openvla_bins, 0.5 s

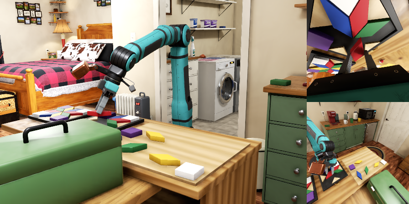R -217 29 1241, -44 90 6, 27 20 -94, 37. Camera 1250, -2 -98 -22

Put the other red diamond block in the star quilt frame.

119 133 140 128 144 131 63
